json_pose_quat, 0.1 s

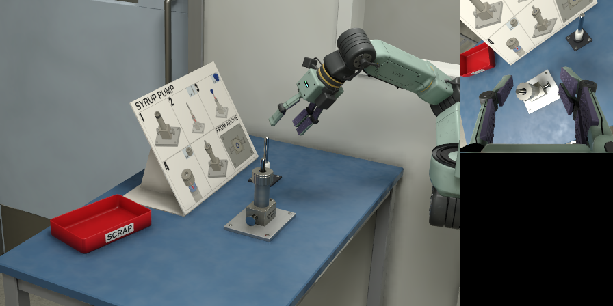R 643 -59 242, 61 0 -79, -44 -83 -33, 70. Camera -19 1483 852, 43 -82 -38, -88 -47 2
{"arm": {"position": [0.643, -0.059, 0.242], "rotation": [0.091, -0.906, 0.274, -0.309], "gripper": 0.070}}

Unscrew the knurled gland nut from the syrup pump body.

{"arm": {"position": [0.645, -0.052, 0.238], "rotation": [0.101, -0.906, 0.294, -0.287]}}
